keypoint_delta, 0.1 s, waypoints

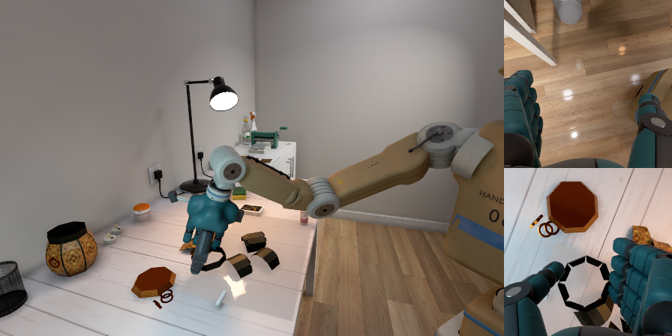R -148 411 594, -33 94 9, -3 -11 99, 73, tips 0 -52 180, 43 48 183, 14 48 183, -14 48 183, -43 48 183. L 213 484 -12, -36 90 25, 51 -3 86, 156, tips 0 97 180, 43 -93 183, 14 -93 183, -14 -93 183, -43 -93 183. Camera 488, -1 29 96, 100 2 0

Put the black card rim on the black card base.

R491466576492499535531502502t500508500i500496500m500496500r500496499l500496499 L500500500500500500500499500
